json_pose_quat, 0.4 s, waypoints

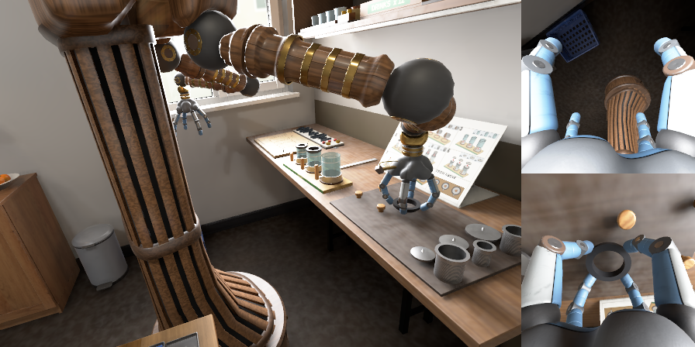R 621 -431 44, 0 0 -100, 93 37 0, 80, tips 0 -49 179, 50 0 179, 0 50 178, -49 0 179. L 267 686 210, 0 0 -100, 100 7 0, 195, tips 0 110 179, 110 0 179, 0 -110 179, -110 0 179. Base. Camera -200 -908 570, 45 80 -39, 84 -52 -12
{"right": {"position": [0.621, -0.431, 0.044], "rotation": [0.001, 0.560, 0.828, 0.001], "gripper": 0.080, "thumb": [0.000, -0.049, 0.179], "index": [0.050, 0.000, 0.179], "middle": [0.000, 0.050, 0.178], "ring": [-0.049, 0.000, 0.179]}, "left": {"position": [0.267, 0.686, 0.210], "rotation": [0.001, -0.680, -0.733, -0.002], "gripper": 0.195, "thumb": [0.000, 0.110, 0.179], "index": [0.110, 0.000, 0.179], "middle": [0.000, -0.110, 0.179], "ring": [-0.110, 0.000, 0.179]}, "base": [0.000, 0.000, 0.000]}

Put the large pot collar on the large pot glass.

{"right": {"position": [0.618, -0.291, 0.122], "rotation": [0.001, 0.523, 0.852, 0.000], "gripper": 0.066, "thumb": [0.000, -0.039, 0.175], "index": [0.034, 0.000, 0.174], "middle": [0.000, 0.036, 0.174], "ring": [-0.033, 0.000, 0.174]}, "left": {"rotation": [0.001, -0.680, -0.733, -0.001]}}
